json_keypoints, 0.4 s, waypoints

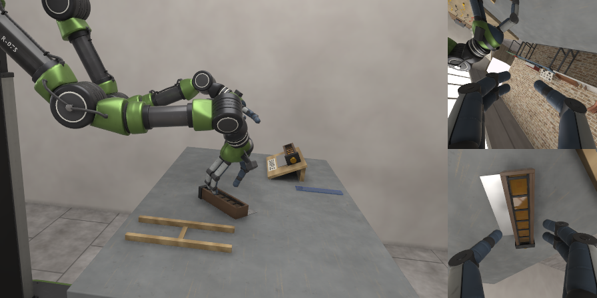R 692 -68 68, -22 19 -96, -71 -71 2, 67, tips 0 -42 145, 12 41 146, -12 41 147. L 743 100 238, 55 -80 -25, 70 60 -39, 38, tips 0 28 146, 12 -27 147, -12 -27 146. Base. Camera 753 -922 408, -8 96 -27, 99 10 7
{"right": {"points": [718.2, -90.5, 182.9, 723.0, -37.4, 66.9, 661.8, -98.8, 68.7], "thumb": [0.0, -42.5, 145.3], "index": [11.5, 41.4, 146.5], "middle": [-11.5, 41.3, 146.5]}, "left": {"points": [677.0, 195.4, 267.5, 763.6, 117.4, 226.4, 722.9, 82.2, 249.0], "thumb": [0.0, 28.1, 145.5], "index": [11.5, -27.5, 146.7], "middle": [-11.5, -27.2, 146.5]}, "base": [0.0, 0.0, 0.000]}

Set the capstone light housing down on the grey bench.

{"right": {"points": [717.9, -90.2, 255.9, 722.7, -37.1, 140.0, 661.4, -98.6, 141.8], "thumb": [0.0, -42.3, 145.9], "index": [11.5, 42.0, 146.5], "middle": [-11.5, 42.2, 146.5]}, "left": {"points": [676.9, 195.5, 267.7, 763.7, 117.8, 226.4, 722.6, 82.1, 249.2], "thumb": [0.0, 28.8, 145.3], "index": [11.5, -27.7, 146.7], "middle": [-11.5, -27.3, 146.4]}}
